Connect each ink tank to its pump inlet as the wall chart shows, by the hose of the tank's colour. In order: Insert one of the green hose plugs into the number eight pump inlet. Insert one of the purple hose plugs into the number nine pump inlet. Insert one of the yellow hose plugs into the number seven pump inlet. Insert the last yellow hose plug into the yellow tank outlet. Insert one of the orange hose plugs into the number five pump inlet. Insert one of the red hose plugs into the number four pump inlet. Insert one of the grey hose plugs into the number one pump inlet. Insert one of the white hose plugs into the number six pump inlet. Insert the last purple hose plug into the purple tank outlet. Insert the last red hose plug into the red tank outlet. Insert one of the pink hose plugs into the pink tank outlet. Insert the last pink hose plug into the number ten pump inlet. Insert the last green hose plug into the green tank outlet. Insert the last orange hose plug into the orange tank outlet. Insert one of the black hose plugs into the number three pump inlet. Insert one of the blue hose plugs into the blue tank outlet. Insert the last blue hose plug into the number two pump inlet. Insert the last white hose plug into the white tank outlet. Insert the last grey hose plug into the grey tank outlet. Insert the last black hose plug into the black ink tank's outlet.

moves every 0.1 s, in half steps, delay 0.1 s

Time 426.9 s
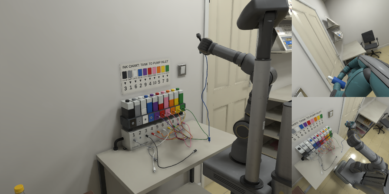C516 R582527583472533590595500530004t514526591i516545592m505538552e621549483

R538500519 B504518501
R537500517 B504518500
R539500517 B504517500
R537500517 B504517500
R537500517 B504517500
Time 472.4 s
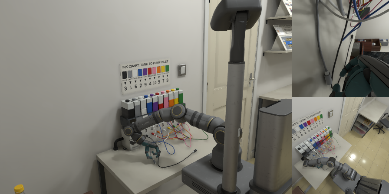C516 R499670525519579441595499530011t514523591i514556592m505536562e536602523

hold
R500506502496504501500
R501514504494506501500
R501520504
R500520502
R502518501500502500500
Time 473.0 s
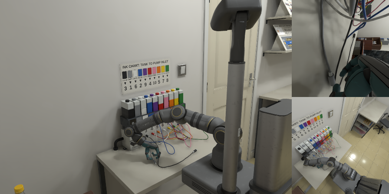C516 R499671525517578439596500528011t514523591i514556592m505536562e536604524

R502516501
R502512501
hold
R500502500
hold
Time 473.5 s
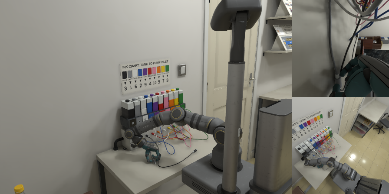C516 R499675526516577439596501526011t514523591i514556592m505536562e536606524

hold
hold
Rt501504500i501495500
hold
Rt500504500i500495500
Ri500495500
